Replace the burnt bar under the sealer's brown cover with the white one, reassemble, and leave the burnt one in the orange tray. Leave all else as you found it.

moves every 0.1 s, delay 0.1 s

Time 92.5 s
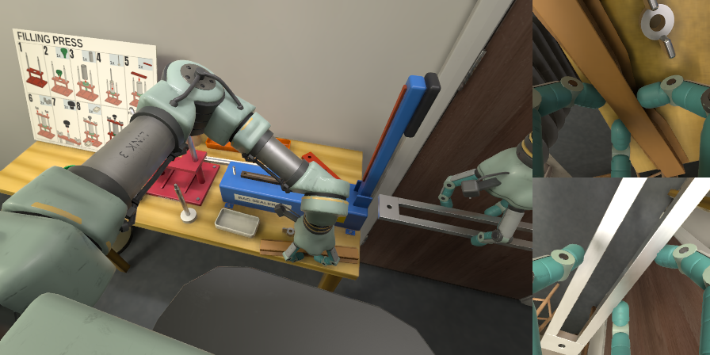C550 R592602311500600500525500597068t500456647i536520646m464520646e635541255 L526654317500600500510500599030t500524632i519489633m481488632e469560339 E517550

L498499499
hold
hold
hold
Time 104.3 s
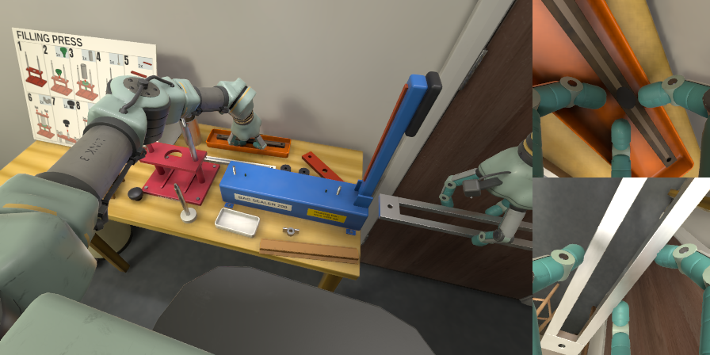C550 R592601311500600500525500597068t500456647i536520646m464520646e635541255 L487651414508594534519466592032t500526632i520488632m480488632e445566341 E517550

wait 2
Lt500501500i501499500
L499498498m500499500
L499494498
L499489498
L499485498t500499500m499500500
L499485498
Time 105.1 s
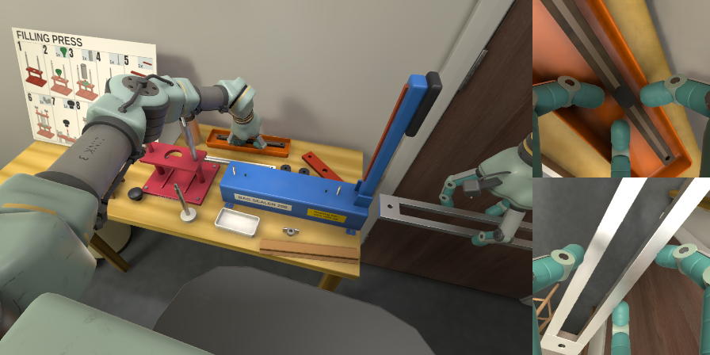C550 R592601311500600500525500597068t500456647i536520646m464520646e635541255 L487649414508594534519465592034t500526632i521487632m480488632e444565341 E517550

L498489498
L498493498m499500500
Lt500500501i501500501
L499498498
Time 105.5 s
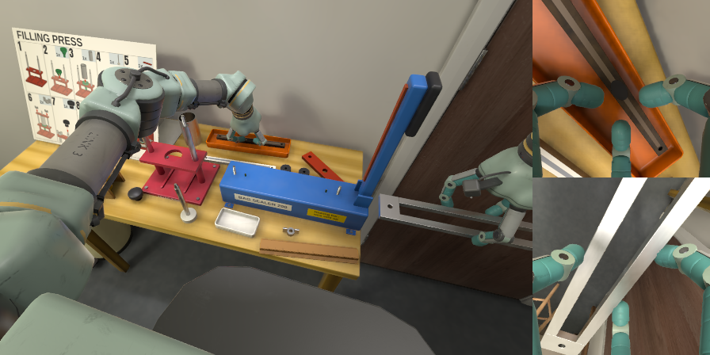C550 R592601311500600500525500597068t500456647i536520646m464520646e635541255 L487646414508594534519465592033t500525632i521487632m479488632e444563341 E517550

hold
Lt500502500i502499500m498499500
L500493498499500500500
L499487497497500500500
L498480493495499501500m499499500
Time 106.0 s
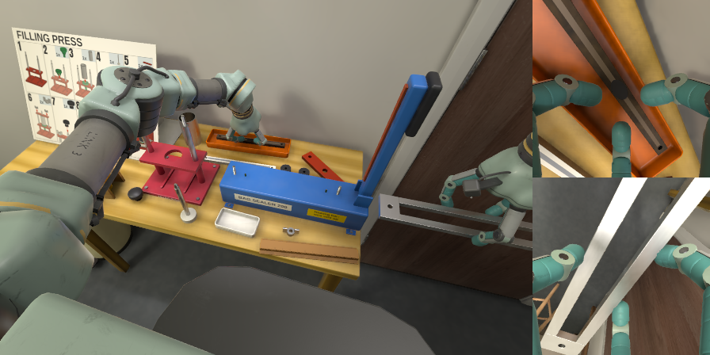C550 R592601311500600500525500597068t500456647i536520646m464520646e635541255 L487644414508594532519467592038t500527633i523487633m477487632e444562341 E517550

L496476486493499502500
L494477476492500502500e494479502
L491483467490500502500e488478500
L489492457488500503500e485484499
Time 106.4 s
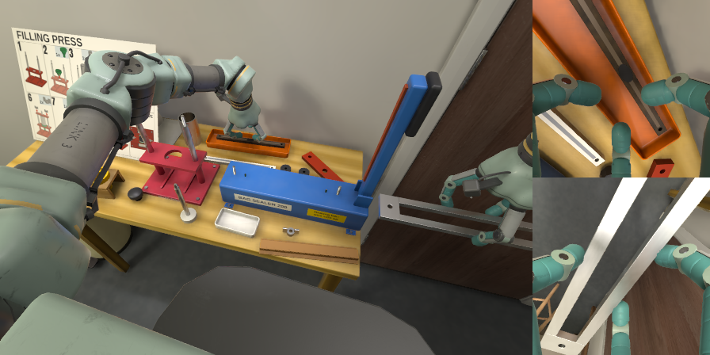C550 R592601311500600500525500597068t500456647i536520646m464520646e635541255 L486638407506597524519475595039t500527633i524486633m476486632e440555341 E517550

L486502453486500503500e486490499
L487513455486500503500e491500499
L488521463487500503500e497509499
L491526473489500503500
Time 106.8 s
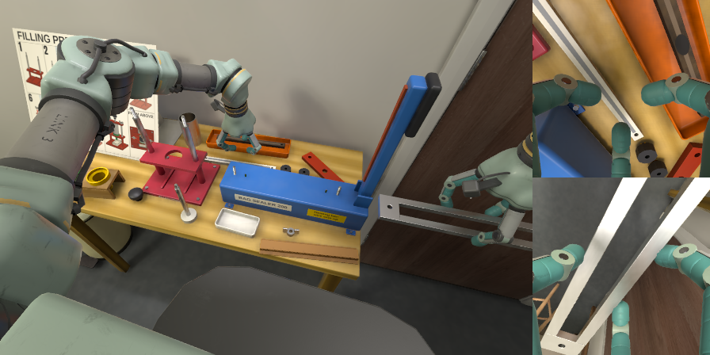C550 R592602311500600500525500597068t500456647i536520646m464520646e635541255 L481641393502600509519491598039t500527633i524486633m476486632e435553341 E517550

L493527481491500502500
L496522490494500501500
L498517495
L499509497
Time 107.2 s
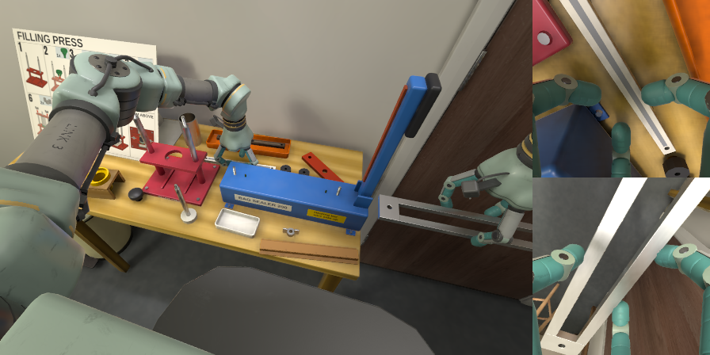C550 R592602311500600500525500597068t500456647i536520646m464520646e635541255 L480649388500600500520500598039t500527633i524486633m476486632e436557341 E517550

L499504498
hold
hold
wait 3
L501501498
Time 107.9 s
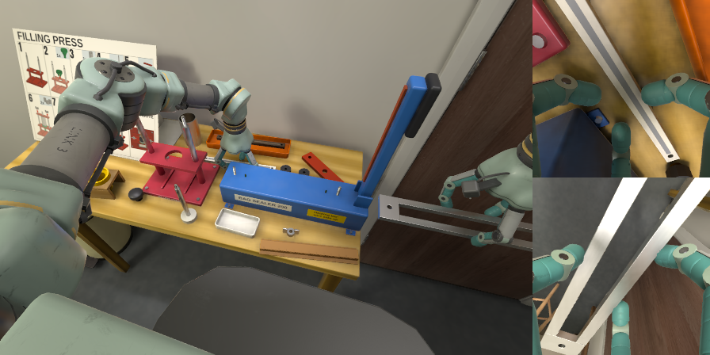C550 R592602311500600500525500597068t500456647i536520646m464520646e635541255 L480651388500600500520500598039t500527633i524486633m476486632e437559341 E517550

L502504498
L502507498
L501508499
L500506499
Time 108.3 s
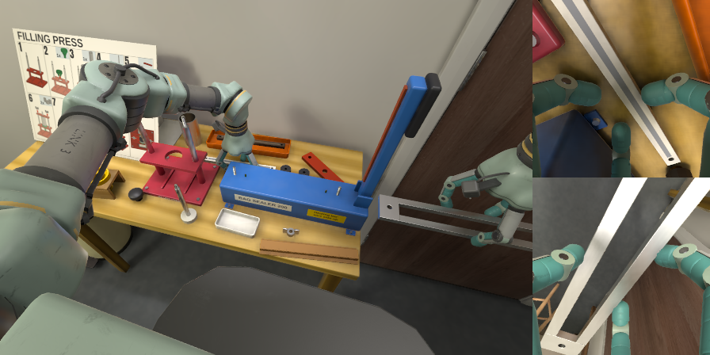C550 R592602311500600500525500597068t500456647i536520646m464520646e635541255 L480654388500600500520500598039t500527633i524486633m476486632e438561341 E517550

hold
hold
hold
L499499498t500494500i493504500m507504500
L499500498i491505500m509505500
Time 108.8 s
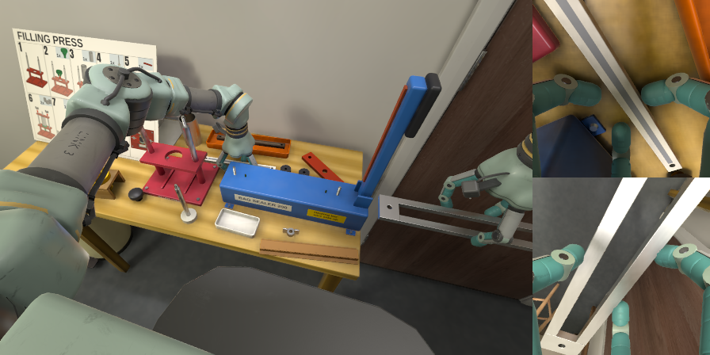C550 R592602311500600500525500597068t500456647i536520646m464520646e635541255 L481655388500600500520500598038t500527633i523487633m477486632e439562341 E517550

Li496502500m504502500
Lt500497500i496502500m504503500
L499500499
Lt500502500i499500500m500501500
Lt500500499i498502498m502502498
Li497502498m503502498
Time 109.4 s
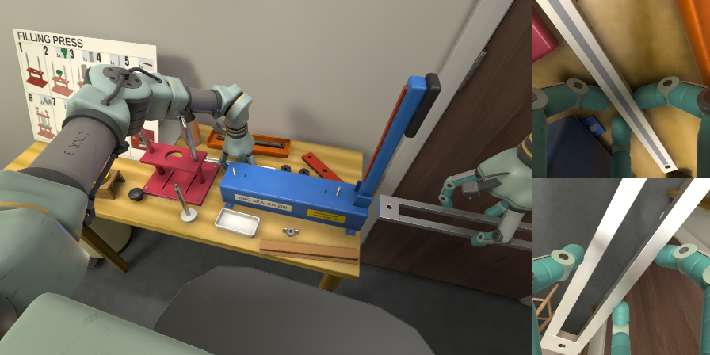C550 R592602311500600500525500597068t500456647i536520646m464520646e635541255 L481655388500600500520500598024t500522633i516491632m484491633e439562341 E517550

Lt500497499i496502498m504502498
L499499498
L499496498
L499492498500500501500i498502499m503502499
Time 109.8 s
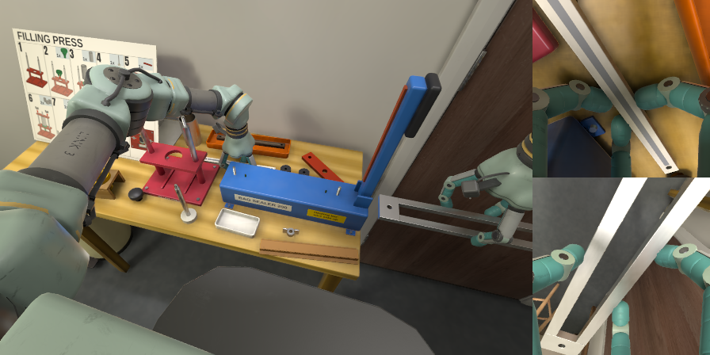C550 R592602311500600500525500597068t500456647i536520646m464520646e635541255 L481655388500600500520500598021t500521632i514491631m485491632e439562341 E517550

L499487498
L499483499
L499483499
L499484499
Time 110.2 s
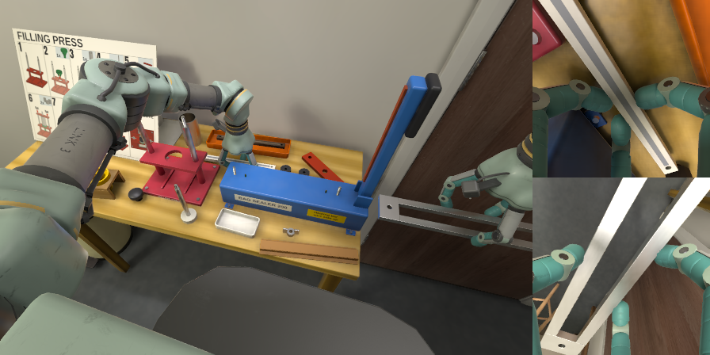C550 R592602311500600500525500597068t500456647i536520646m464520646e635541255 L480651388500600500520500598020t500521632i514492632m485491632e438559341 E517550

L499489498
hold
hold
Lt500497499i497502499m503503499
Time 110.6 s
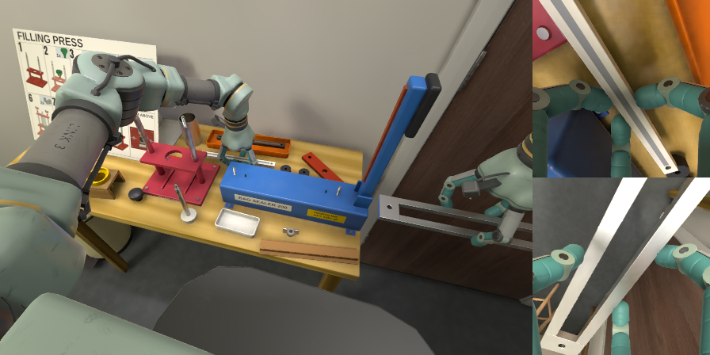C550 R592602311500600500525500597068t500456647i536520646m464520646e635541255 L480648388500600500520500598020t500521632i514492632m485491632e437557341 E517550

hold
hold
hold
L500491499
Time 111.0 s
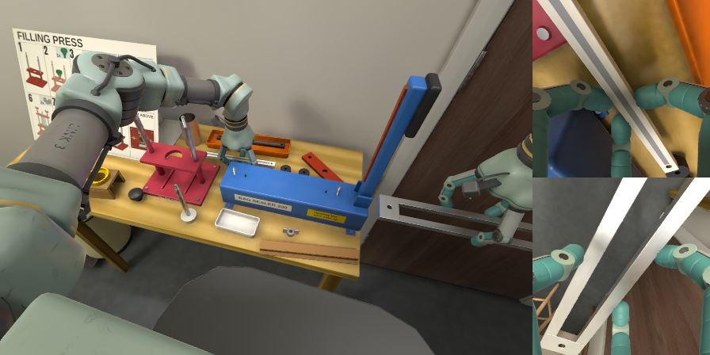C550 R592602311500600500525500597068t500456647i536520646m464520646e635541255 L480648388500600500520500598020t500521633i514492632m486492633e437557341 E517550

L500483499
L499470499500501499500
L500460497
L504453493
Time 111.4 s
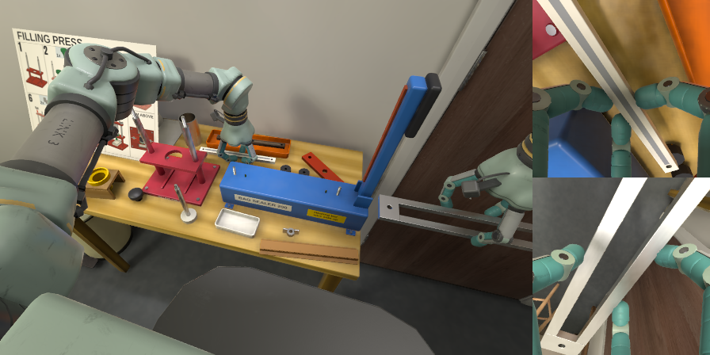C550 R592602311500600500525500597068t500456647i536520646m464520646e635541255 L480642388500600500520500598020t500521633i514492632m486492633e436554341 E517550

L510451487
L519457479500501500500
L527465471
L533474466499501500500
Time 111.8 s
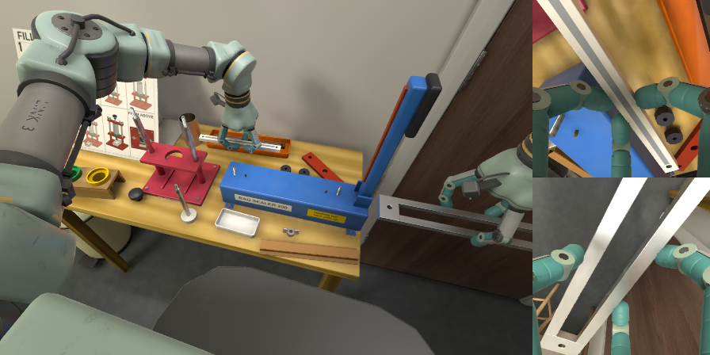C550 R592602311500600500525500597068t500456647i536520646m464520646e636541255 L486626382501600500521500598020t500521633i514492632m486492633e434541340 E517550

L535479463499501500500
L536483463
L536486462
L537491461
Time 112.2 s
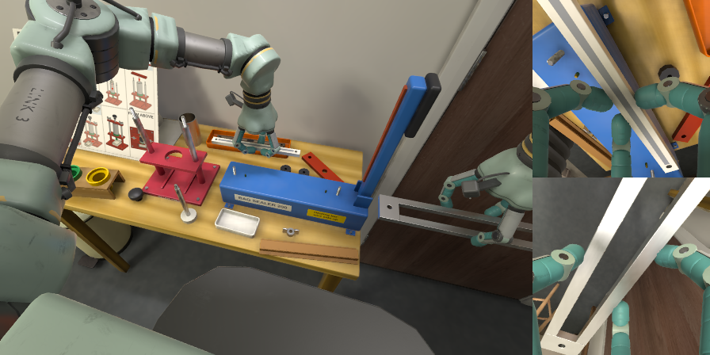C550 R592602311500600500525500597068t500456647i536520646m464520646e635541255 L499620370500600499522501598020t500521633i514492632m486492633e439536340 E517550

L536497461499501500500
L534508464
L529518468
L520525477500501499500
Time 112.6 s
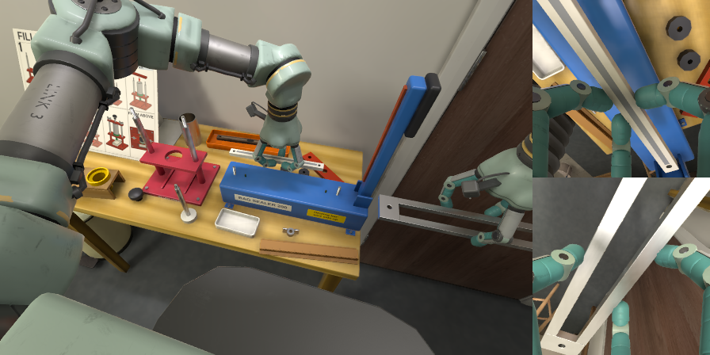C550 R592602311500600500525500597068t500456647i536520646m464520646e635541255 L511622357500600499523501597020t500521633i514492632m486492633e447537341 E517550

L511526486
L504523494
L500519498
L498511499
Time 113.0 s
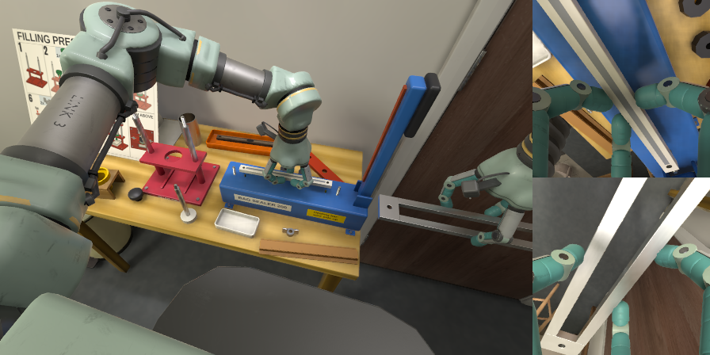C550 R592602311500600500525500597068t500456647i536520646m464520646e635541255 L514630354501600499524501597020t500521633i514492632m486492633e450543341 E517550

Li499503499m502503498
hold
hold
hold
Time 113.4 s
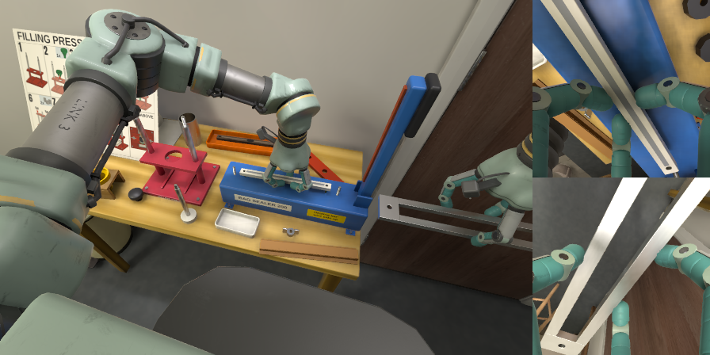C550 R592602311500600500525500597068t500456647i536520646m464520646e635541255 L514632354501600499524501597020t500521633i514492633m486492632e450544341 E517550

hold
hold
L498499500
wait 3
L500499499500500502500
L501499498500499503500
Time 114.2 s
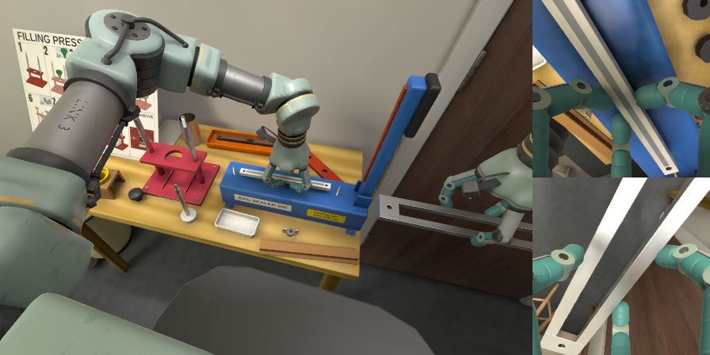C550 R592602311500600500525500597068t500456647i536520646m464520646e635541255 L514632354501600499524501597020t500521633i514492633m486492632e450544342 E517550

L502499498500499503500
L501500498
L499500499500500501500
L498501499
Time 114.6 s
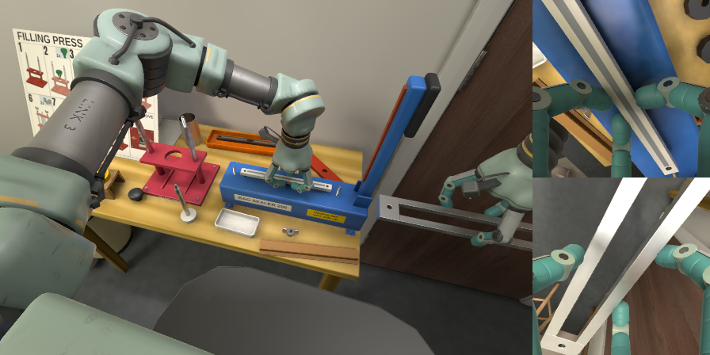C550 R592602311500600500525500597068t500456647i536520646m464520646e635541255 L514632354498600499523502597020t500521633i514492633m486492632e452544341 E517550

L498502499
L499503499
L499504499
L499504499
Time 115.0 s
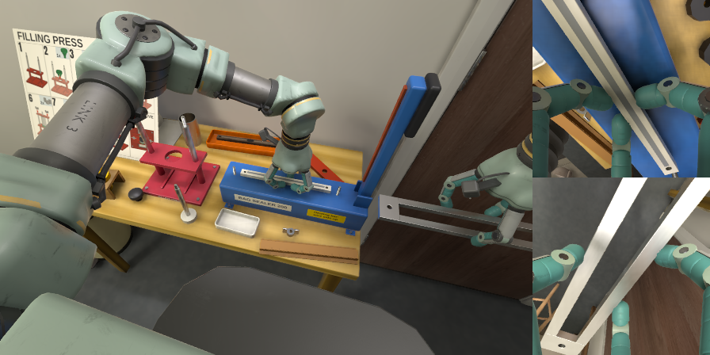C550 R592602311500600500525500597068t500456647i536520646m464520646e635541255 L514634354497600498523502597020t500521633i514492633m486492632e453545341 E517550

L499504499
L499503499
hold
hold
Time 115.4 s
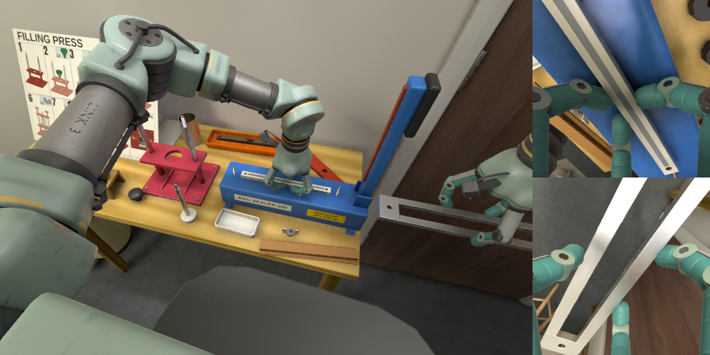C550 R592602311500600500525500597068t500456647i536520646m464520646e635541255 L514635354497600498523502597020t500521633i514492633m486492632e453546342 E517550

hold
L498499499i498501499
Lt500499500i499500500m500501500
Lt500501500i501500500m499500500
Lt500503500i502499500m498499500
Lt500504500i503499500m497498500
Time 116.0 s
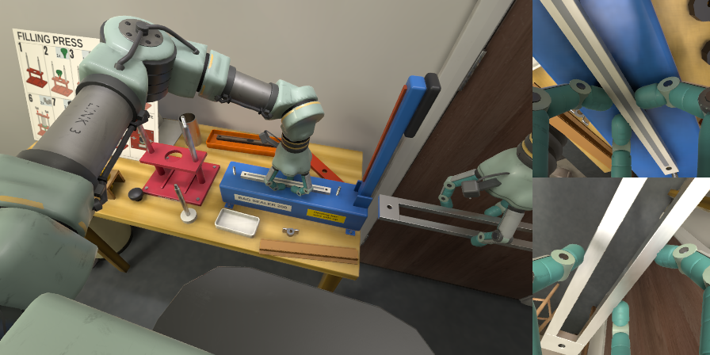C550 R592602311500600500525500597068t500456647i536520646m464520646e635541255 L514635354497600499523502597022t500522633i515492633m485491633e453546342 E517550

Lt500504500i504498500m496498500
Lt500511502i512493500m489493500
L499499499t500512502m490494500
Lt500512503
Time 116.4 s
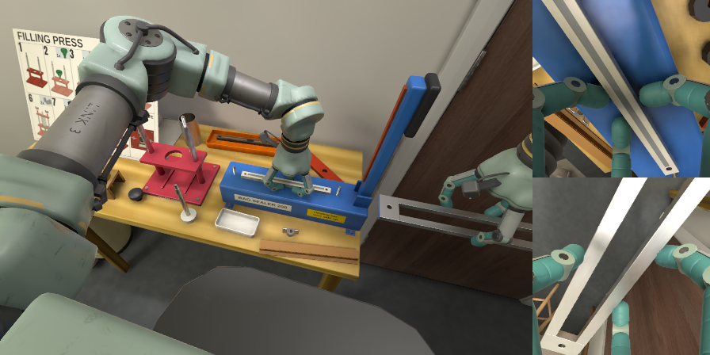C550 R592602311500600500525500597068t500456647i536520646m464520646e635541255 L514635354497600499523502597038t500529633i523487633m478487633e453546342 E517550

Li503498500
Lt500506502
Lt500504502
L499500500
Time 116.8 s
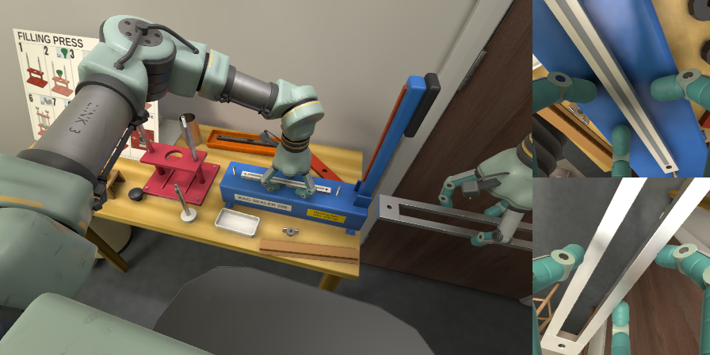C550 R592602311500600500525500597068t500456647i536520646m464520646e635541256 L514635354498600499523502597050t500536634i528484633m473484633e453546342 E517550

L499495500t500502502
L499488499t500502502
L499479498t500501502
L499473495500499499500t500495498
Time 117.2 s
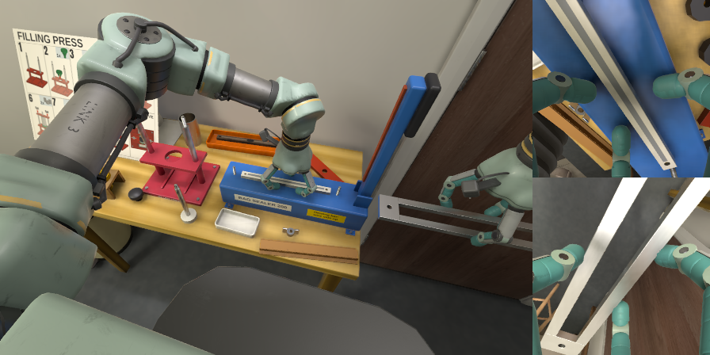C550 R592602311500600500525500597068t500456647i536520646m464520646e635541255 L514632354497600499523502597051t500538636i528484633m473484633e453544341 E517550

L501472488t500494497
L503474480500498499500e501480497
L507482468500497500500e507487498
L511491458500496500500e512492498
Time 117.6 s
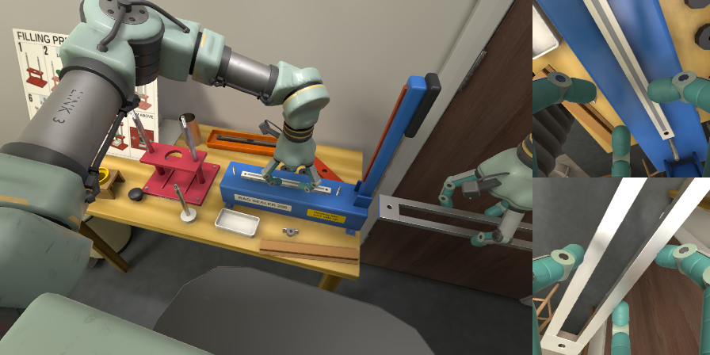C550 R592602311500600500525500597068t500456647i536520646m464520646e635541255 L516624350498600499522501598048t500532633i528484633m473484633e452539341 E517550

L514503449500496500500
L515512446501496499500
L515522446500496499500
L514529450500496499500
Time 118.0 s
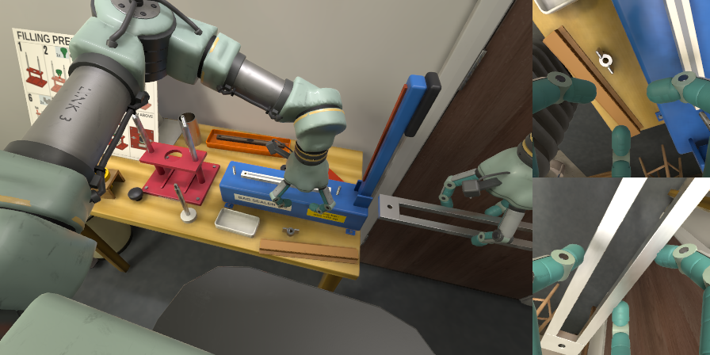C550 R592602311500600500525500597068t500456647i536520646m464520646e635541255 L521626331499600500516500599048t500532633i528484633m473484633e458538340 E517550

L512538456500496499500
L510542464500496499500
L506541476
L503536486500498499500
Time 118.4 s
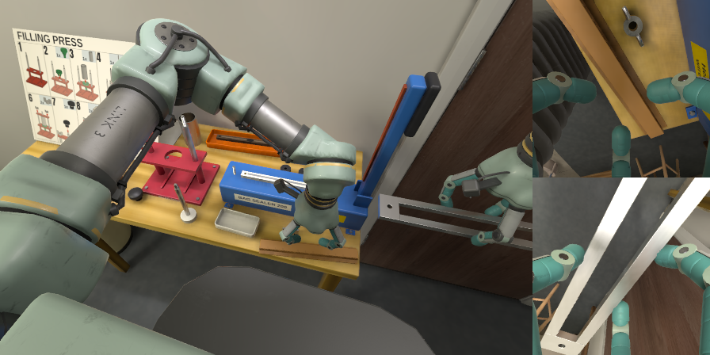C550 R592602311500600500525500597068t500456647i536520646m464520646e635541255 L525640318499600500512501599048t500532633i528484633m473484633e467549340 E517550

L500528494
L499520497
L498511499
hold
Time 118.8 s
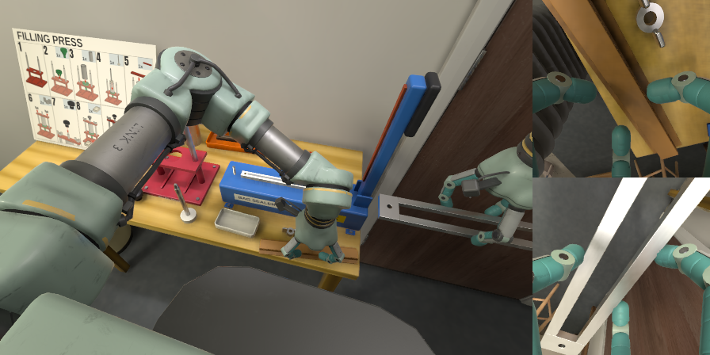C550 R592601311500600500525500597068t500456647i536520646m464520646e635541255 L525649317500600499511501599048t500532633i528484633m473484633e468556340 E517550

hold
hold
L499503500
L499507500
L500511499
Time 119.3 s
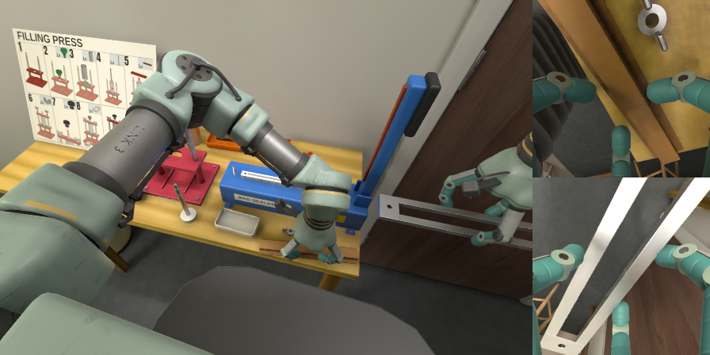C550 R592602311500600500525500597068t500456647i536520646m464520646e635541255 L525650317500600500511500599048t500532633i528484633m473484633e468557340 E517550

L500510499
L500507499
hold
hold
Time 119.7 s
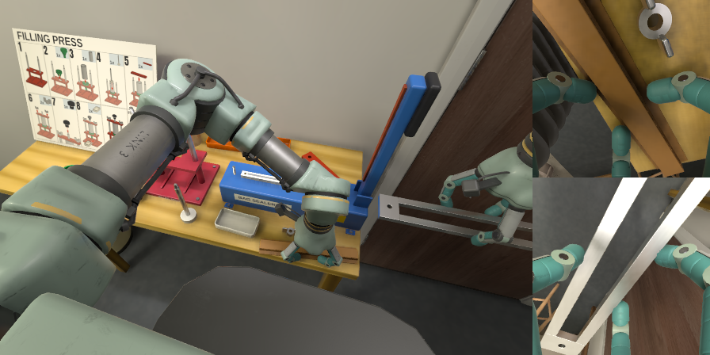C550 R592602311500600500525500597068t500456647i536520646m464520646e635541255 L526653317500600500511500599048t500532633i528484633m473484633e469560339 E517550

L498499499
hold
Lt500497500i497502500m504502500
L499499499t500496500i496502500
Li495502500m504503500
Li495502500m504502500
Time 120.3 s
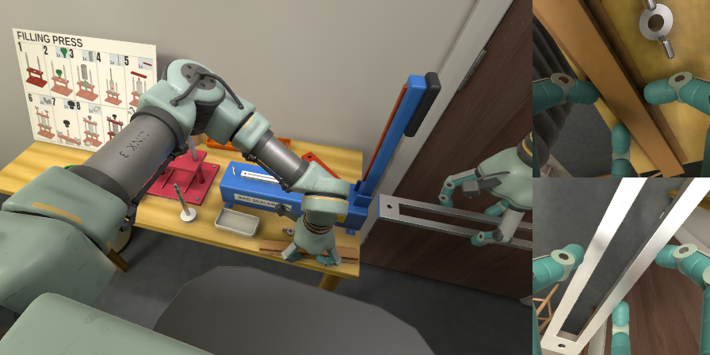C550 R592602311500600500525500597068t500456647i536520646m464520646e635541255 L526654317500600500511500599040t500529633i524486633m476486633e469560339 E517550

L499499499t500495500m503502500
Lt500496499i498501499m502501499
Lt500497500i499501500m501501500
Lt500500499i497502499m503502499
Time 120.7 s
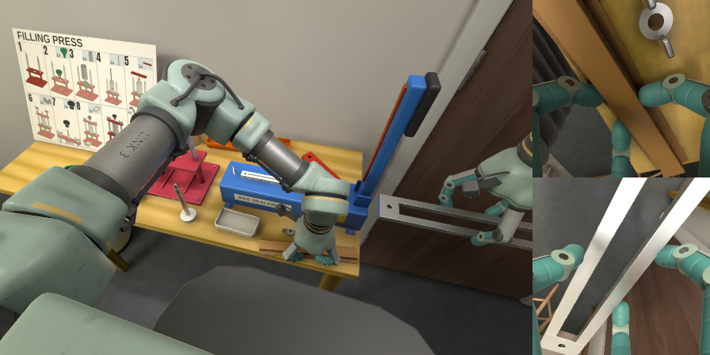C550 R592602311500600500525500597068t500456647i536520646m464520646e635541255 L526654317500600500511500599033t500525633i521487633m479488632e469560339 E517550

hold
Lt500499499i497502499
Lm502501499
hold
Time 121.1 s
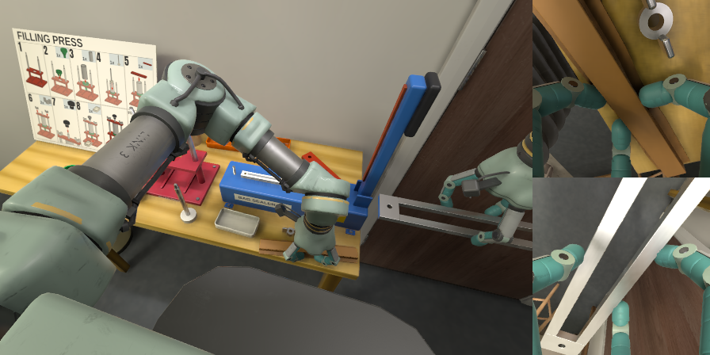C550 R592602311500600500525500597068t500456647i536520646m464520646e635541255 L526654317500600500511500599030t500525632i519489632m481489632e469560339 E517550

Lt500499500m501501500
L499495499
L499491499i500501500
L499486499
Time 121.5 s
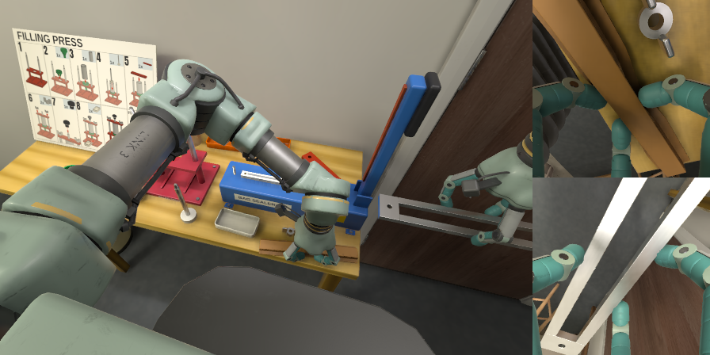C550 R592602311500600500525500597068t500456647i536520646m464520646e635541255 L526653317500600500511500599029t500525632i518489632m481489632e469559339 E517550

L499482499t500499500
L498477499i499500500
L498472499
L498468500
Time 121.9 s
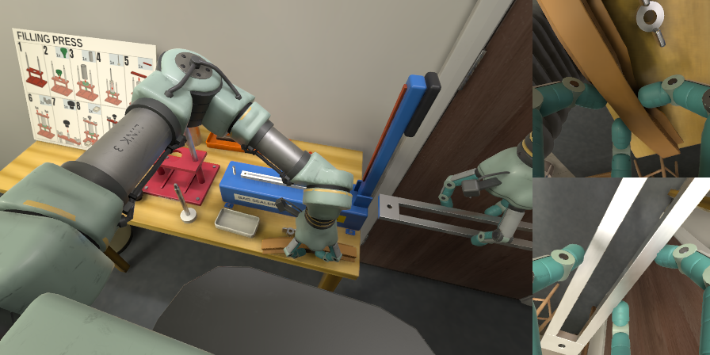C550 R592602311500600500525500597068t500456647i536520646m464520646e635541255 L526646317500600500511500599029t500524632i518489632m481490632e468554340 E517550

L499468499e499474500
L499473499e498480500
L499480499e501484499
L499489499e499494500
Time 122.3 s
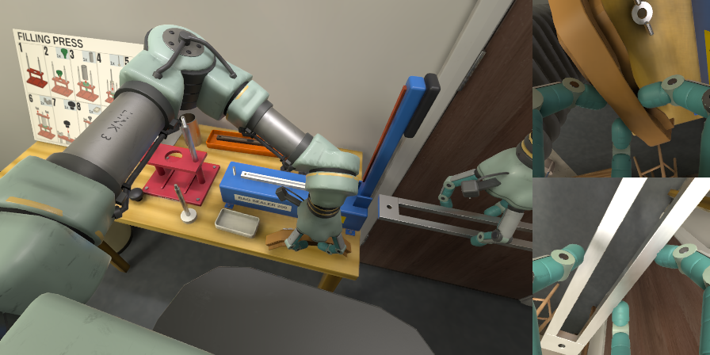C550 R592602311500600500525500597068t500456647i536520646m464520646e635541255 L526637317500600500511500599029t500524632i518489632m481490632e467548340 E517550

hold
hold
L498499499
hold
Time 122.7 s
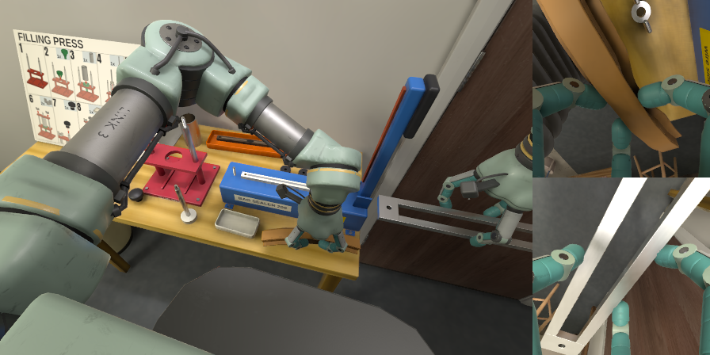C550 R592602311500600500525500597068t500456647i536520646m464520646e635542255 L526636317500600500511500599029t500524632i518489632m481490632e467547340 E517550

L498497499
L499492499
L499486500501501500500
L497478503
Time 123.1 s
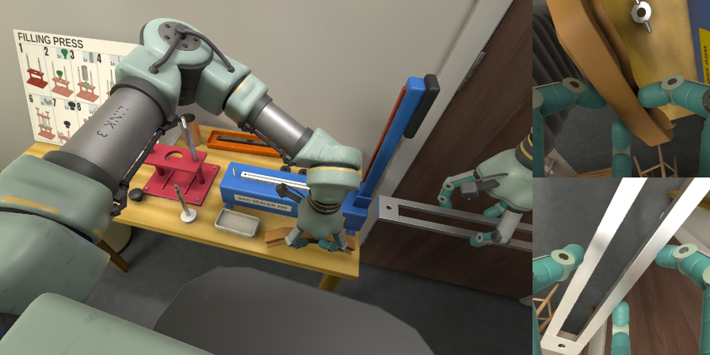C550 R592602311500600500525500597068t500456647i536520646m464520646e635542255 L526635317500600500511500599028t500524632i518489632m481490632e467546340 E517550

L494471509500502500500
L491465517500503500500
L488462524500504500500
L486461530500504500500
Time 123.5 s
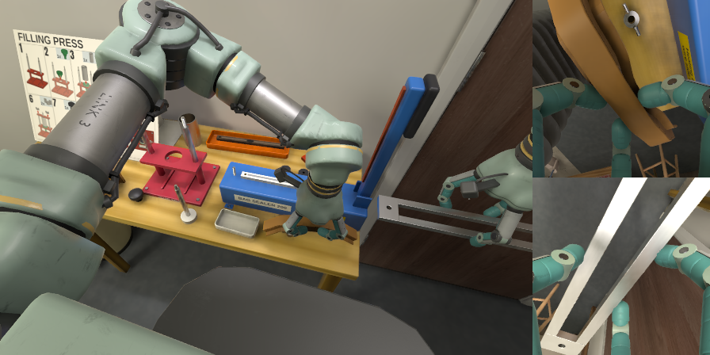C550 R592602311500600500525500597068t500456647i536520646m464520646e635542255 L524625321500600500514500599028t500524632i518489632m481490632e463539340 E517550

L484462533500504500500
L483466536500504500500
L482471539500504500500
L480479542500504500500
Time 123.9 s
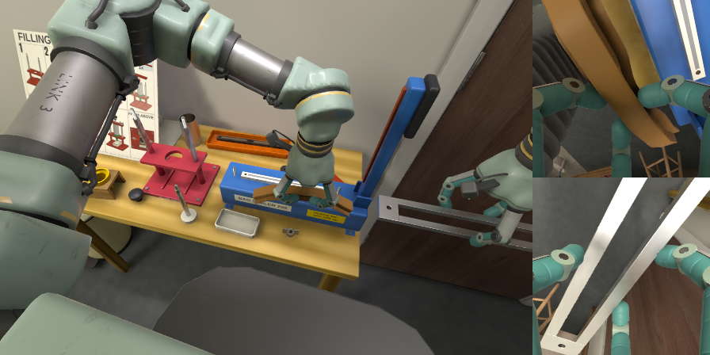C550 R592602311500600500525500597068t500456647i536520646m464520646e635542255 L519612334500600500519500598028t500524632i518489632m481490632e452529339 E517550

L480488543500504500500
L481499539500503500500
L484509532501503500500
L489517521
